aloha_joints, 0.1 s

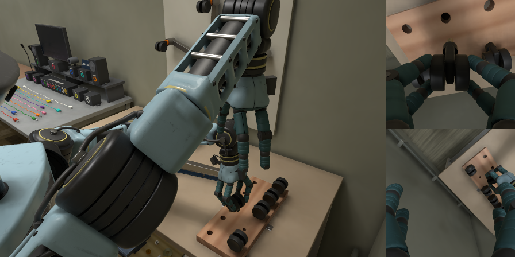R joints 131 -14 -101 27 -51 115 136, 474 35 459, 0 0 -100, 0 100 0, 112, tips 19 -66 131, 19 66 131, -19 66 131, -19 -66 131. L joints 67 46 -61 87 -103 90 61, 554 228 131, 11 -16 -98, 90 43 3, 36, tips 19 25 130, 19 -27 131, -19 -27 131, -19 26 131. Torso joints 681. Base. Camera 304 -368 715, 18 87 -46, 98 -20 -1
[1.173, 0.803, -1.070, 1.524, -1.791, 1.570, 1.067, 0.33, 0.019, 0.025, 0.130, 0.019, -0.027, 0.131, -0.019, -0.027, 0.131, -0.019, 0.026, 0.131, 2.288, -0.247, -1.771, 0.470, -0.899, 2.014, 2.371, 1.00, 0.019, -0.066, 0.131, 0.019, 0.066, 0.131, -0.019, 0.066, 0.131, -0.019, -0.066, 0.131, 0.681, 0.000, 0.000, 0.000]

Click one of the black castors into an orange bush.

[1.145, 0.977, -1.042, 1.684, -1.707, 1.618, 0.859, 0.19, 0.019, -0.006, 0.116, 0.019, 0.019, 0.104, -0.019, 0.019, 0.104, -0.019, -0.018, 0.105, 2.289, -0.245, -1.771, 0.473, -0.899, 2.013, 2.372, 1.00, 0.019, -0.066, 0.131, 0.019, 0.066, 0.131, -0.019, 0.066, 0.131, -0.019, -0.066, 0.131, 0.681, 0.000, 0.000, 0.000]
